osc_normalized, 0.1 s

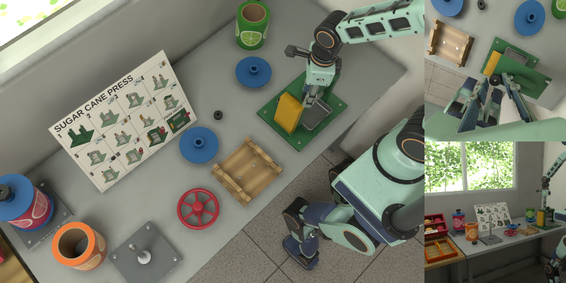R 327 45 999, 0 -1 -100, 70 -71 1, 39. Base. Camera 42 625 1982, 32 -25 -91, -63 -78 -1

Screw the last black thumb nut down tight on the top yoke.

[0.046, 0.043, 0.039, 0.000, 0.000, 0.066, 0.43, 0.000, 0.000, 0.000]
